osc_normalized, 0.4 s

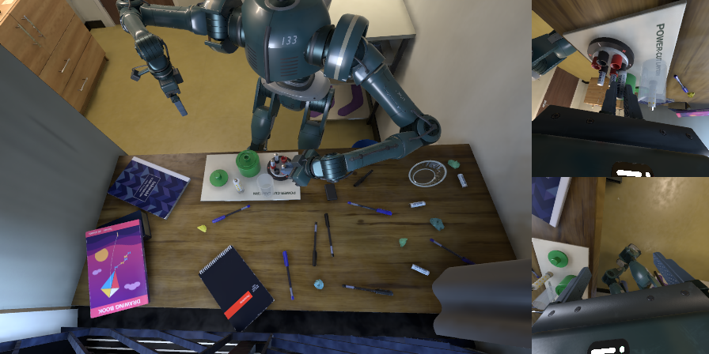R 315 -282 202, 1 0 -100, -65 -76 -1, 110. L 367 156 98, -7 -70 -71, 100 -9 -1, 13. Base. Camera 720 321 839, -36 -26 -90, -43 90 -9

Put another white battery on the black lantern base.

[0.000, 0.000, 0.000, 0.000, 0.000, 0.000, -1.00, -0.018, -0.163, -0.028, -0.006, -0.007, -0.001, 1.00, 0.000, 0.000, 0.000]
